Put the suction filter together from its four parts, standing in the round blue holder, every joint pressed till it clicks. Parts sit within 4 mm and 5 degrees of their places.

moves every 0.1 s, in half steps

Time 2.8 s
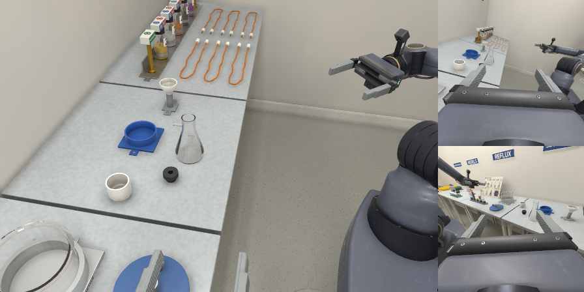C542 R584603422411507454454497589110e688580394 L499602305516507598596476486110e541541238

R500500500500500500460
R487502500501500497460
R468508498502502493460
R440514496505504488500
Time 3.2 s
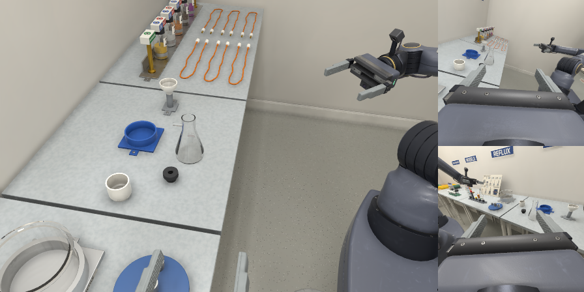C542 R579605422411510455455498589103e687579396 L499603305516507598596476486110e541541238

R415520496505506484500 L501498497
R398524497507508481472
R394526496507508481500e443468565
R396524496508508480500e435468565
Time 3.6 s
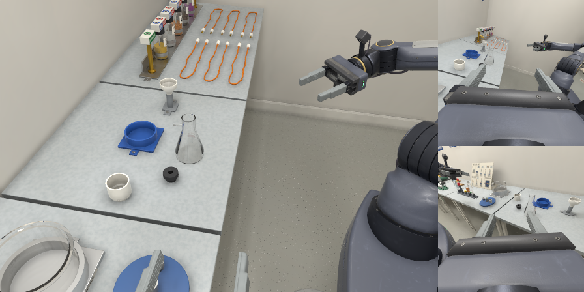C542 R559610422411523460459500591068e678572408 L499602305516507598596476486110e541541238

R396524496508508480500
R394526496508508480500
R394526498507508481500
R396524498506508479500
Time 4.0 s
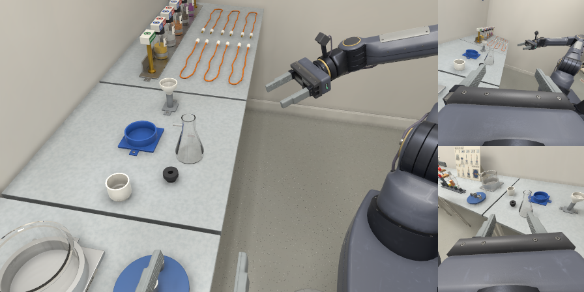C542 R537615422414537465463501593068e660565421 L499602305516507598596476486110e541541238

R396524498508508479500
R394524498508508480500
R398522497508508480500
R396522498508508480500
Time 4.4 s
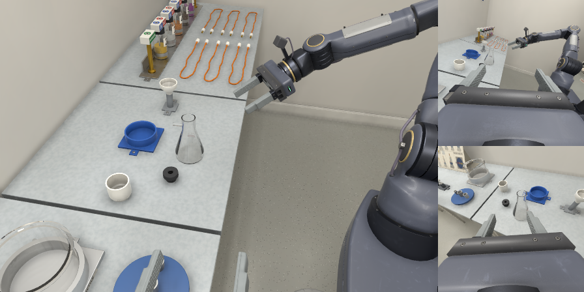C542 R516620421419551471467501595068e636556428 L498602305516507598596476486110e541541238

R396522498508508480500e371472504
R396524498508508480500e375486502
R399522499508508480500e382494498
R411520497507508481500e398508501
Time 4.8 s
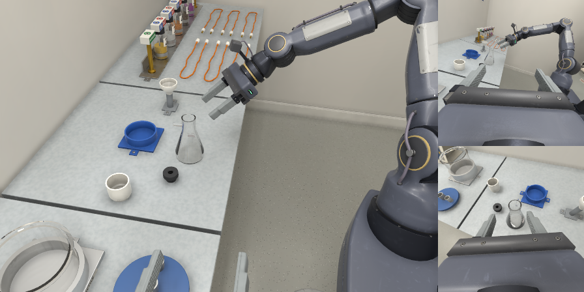C542 R495625421425563478472500596068e611553429 L498602305516507598596476486110e541541238

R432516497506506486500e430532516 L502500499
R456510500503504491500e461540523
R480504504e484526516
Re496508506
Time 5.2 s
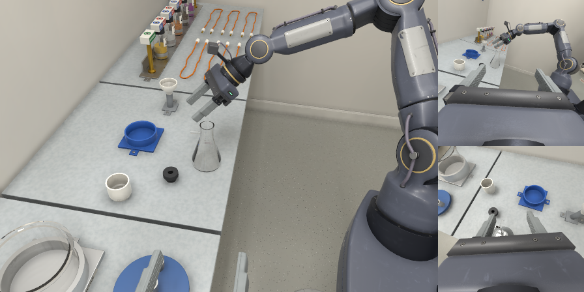C542 R487627421429567481474500597068e602559432 L499603305516507598596476486110e541541238

R502498499
hold
R512498492
R532496481502500499500
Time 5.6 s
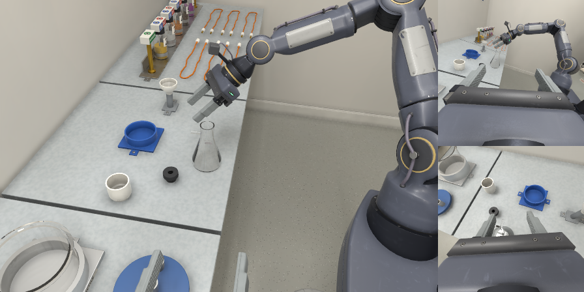C542 R488627420429567481474500597068e602558432 L498603305516507598596476486110e541541238

R552496471
R566502462501498497500
R550516465
R519536475
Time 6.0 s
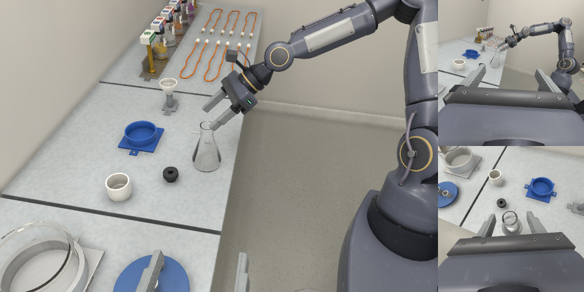C542 R498629413430568481474500596068e609553429 L499602305516507598596476486110e541541238

R492544488500500500460
R482536491500500500460
R486520496500500500460
hold
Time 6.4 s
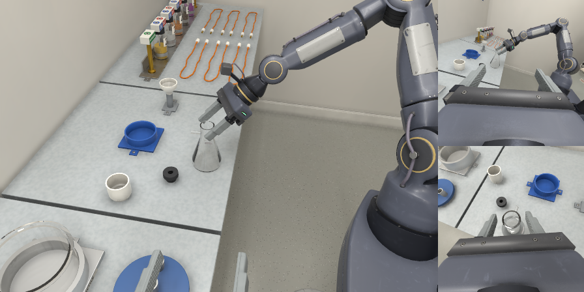C542 R495636412430568481474500596055e604555430 L498603305516507598596476486110e541541238

R502500499500500500460
R502498499500500500460
R501498497500500500490
R502498499500500500490
R502498499500500500490
hold
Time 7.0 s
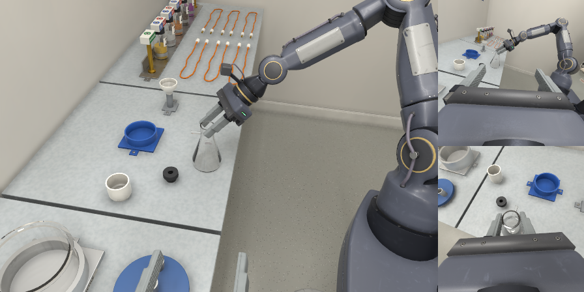C542 R495636412430569481474500596038e603556430 L499603305516507598596476486110e541541238

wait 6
R502496499
hold
hold
R502482499
R502468499
R502448499
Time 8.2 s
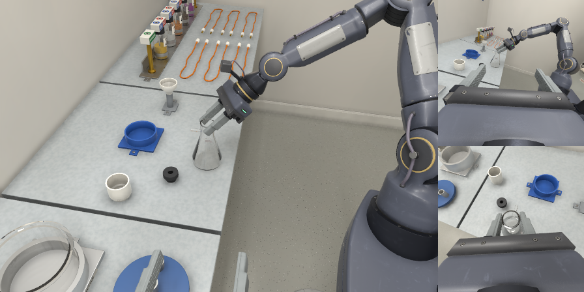C542 R495633412430569481474500596038e604554429 L498603305516507598596476486110e541541238

R504438499501500502500
R502440499
R502452499
R500474500
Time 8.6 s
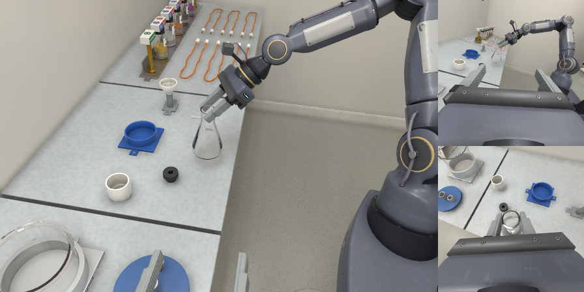C542 R495622412430568481474500596038e608550426 L499603305516507598596476486110e541541238

hold
hold
hold
R504496499
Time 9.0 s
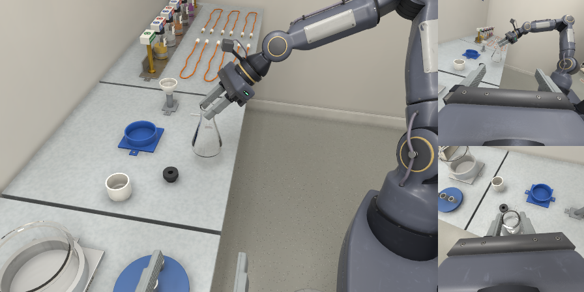C542 R495621412429568481474500596038e608549426 L498603305516507598596476486110e541541238

R504496501 B500500501
R506496504 B500500502
R506498506500502500500 B500500504
R509498508 B500500506
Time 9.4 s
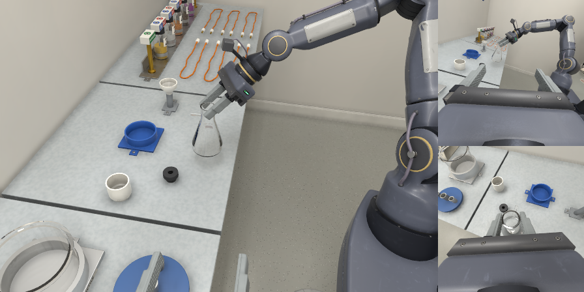C542 R495621412430568481474500596038e609549426 L499603304516507599596476487110e542541237

R514498510500504500500 B500500507
R515498514500504500500 B500500509
R518498517500504500500 B500500510
R519498519500504500500 B500500512
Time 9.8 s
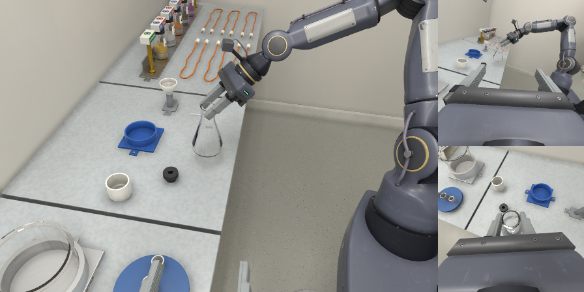C542 R496621412430569481474500596038e608549425 L499603301513507599596476489110e544541236

R521496520500506500500 B500500513
R522496522500506500500 B500500515
R523498526500506500500 B500500516
R526498527501506502500e527502504 B500500518
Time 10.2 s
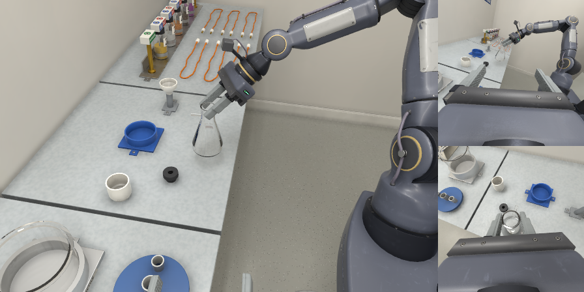C542 R495621412430569481473500596038e608548425 L499603296509507599597476493110e547541233

R528498529501508502500e528500502 B500500519
R531498530500508500500e528498497 B500500519
R531498532500508500500e528498495 B500500520
R532498534500508500500e530498495 B500500522
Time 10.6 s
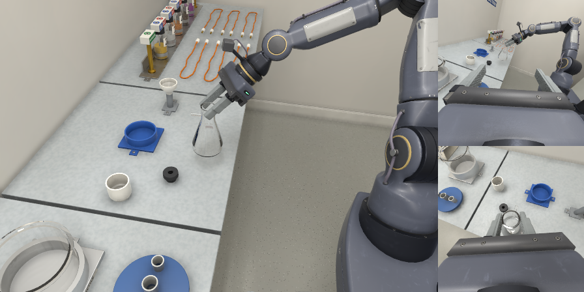C542 R496621412429568481473500596038e608548424 L501603290503507600597476499110e551541229

R532498536500510500500e530496497 B500500523
R535498537500510500500e532496496 B500500524
R538496538500510500500 B500500524
R538498538500510500500 B500500525
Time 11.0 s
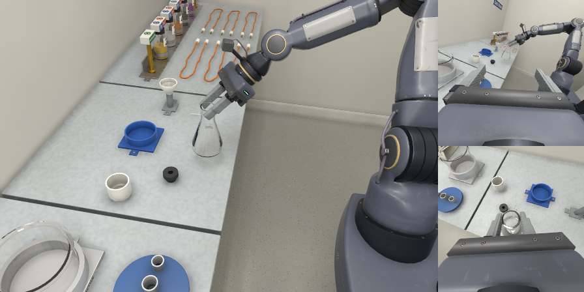C542 R496621412430568481474500597038e607547423 L502603282496507600597476505110e557541225

R538498540500510500500 B500500525
R536498541500510500500 B500500526
R538498540500510500500 B500500526
R538498540500510500500 B500500527
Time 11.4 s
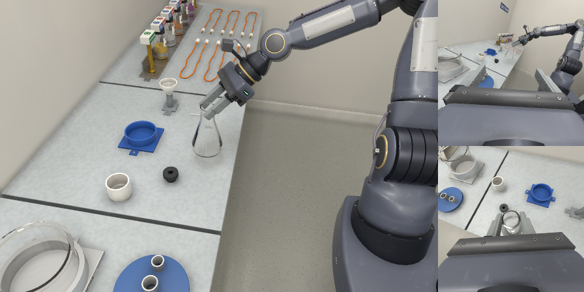C542 R495621412430569481474500596038e607546421 L505603274489507599596476513110e563541221

R538498540500510500500 B500500525
R536498541500510500500 B500500525
R538498540501510502500 B500500526
R538498540501510502500 B500500526
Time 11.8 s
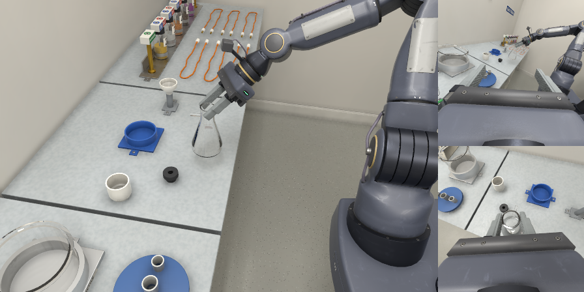C542 R495621411430568481473500596038e606546419 L508603266482507598595476520110e570541218

R538498540500510500500 B500500526
R536498539500510500500 B500500525
R533498538500510500500 B500500524
R536498539500510500500 B500500524
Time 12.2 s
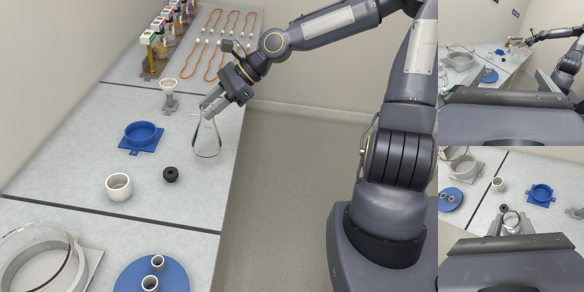C542 R495621411430569481473500596038e606546417 L512603259475507596593476526110e577541215

R534496535500508500500 B500500523
R532498534500508500500 B500500521
R529498533500508500500 B500500521
R529498533500508500500e533510498 B500500520
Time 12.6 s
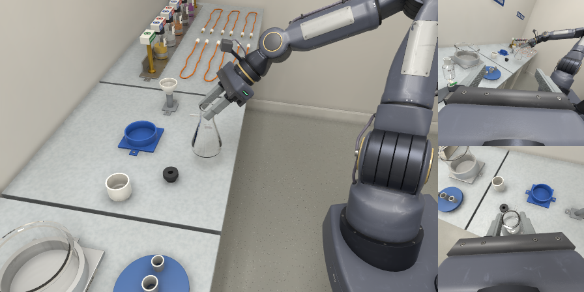C542 R495621411430569480473500596038e606546415 L515603252469507595592476532110e583541213

R528498529500508500500e532510500 B500500519
R528498527501508502500e528506497 B500500517
R524498524501506502500 B500500516
R523498524500506500500 B500500515
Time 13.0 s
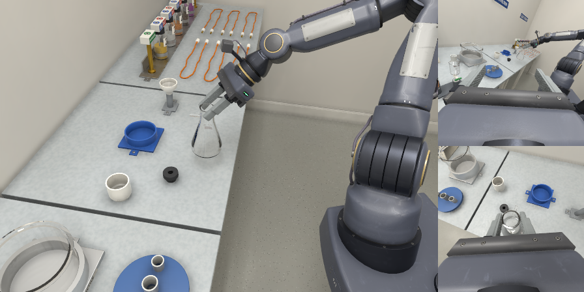C542 R495621411430568481473499596038e607547415 L518603248464507593590476537110e588541212

R520496523 B500500514
R517496520500504500500 B500500512
R516498516500504500500 B500500510
R515498514498504501500 B500500509
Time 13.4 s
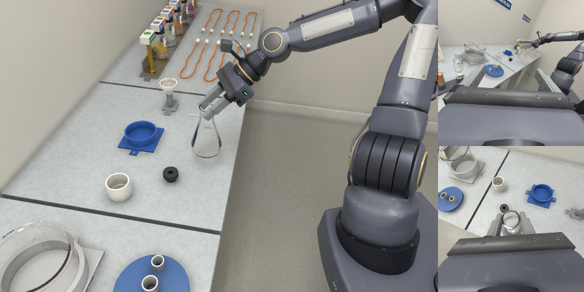C542 R495621411430569480473500596038e606548414 L520603245461507592589476540110e592541211

R512498511498504501500 B500500508
R509498510 B500500506
R506498506 B500500504
R506498504
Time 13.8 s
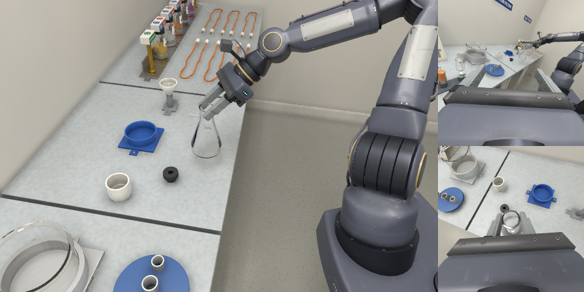C542 R495621411430568480473500596038e606548413 L521603243460507591588476541110e594541211

hold
hold
hold
R480498511
R457496522
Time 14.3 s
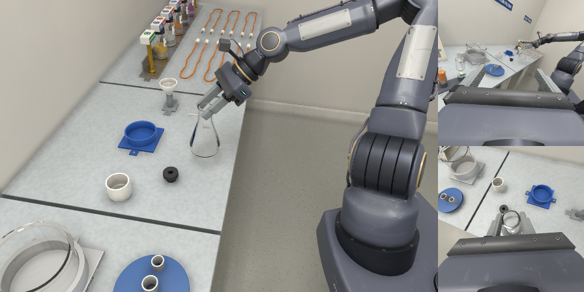C542 R492621412430568480472500596038e605549414 L521602243460507591588476541110e594541211

R427496536
R410496546
R396496550
R398494549e410538535
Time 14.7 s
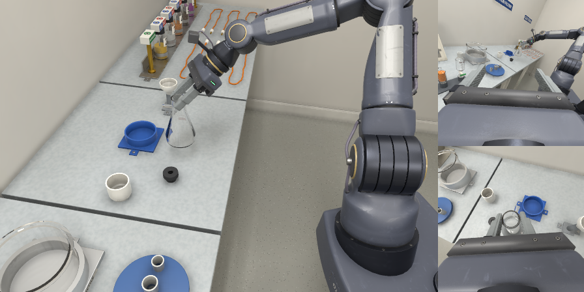C542 R473621422430569479472501596038e589552421 L521603243459507591588476541110e594541211

R399494551
R399496551
R401498551
R406500547
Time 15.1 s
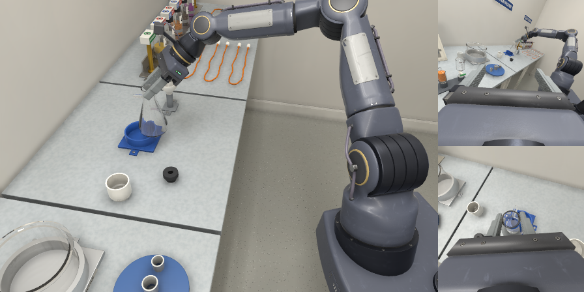C542 R453621432430569479472501596038e570562427 L521603243459507591588476541110e594541211

R430508537
R453516524
R479512513
hold
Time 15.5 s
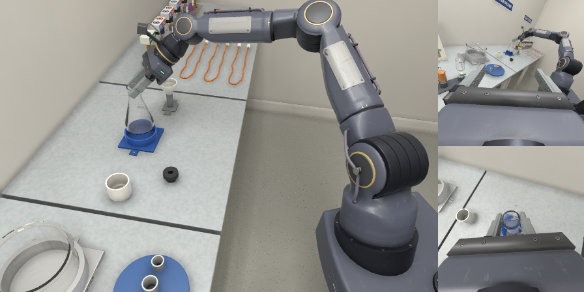C542 R443624436430569480472500596038e560570428 L521603243460507591588476541110e594541211

hold
hold
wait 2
R503494497
hold
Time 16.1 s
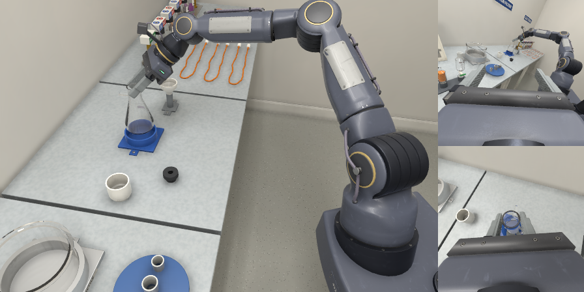C542 R444624436430569480473500596038e560570428 L521603243460507591588476541110e594541211

hold
hold
R501508497
R501520497
R501524497
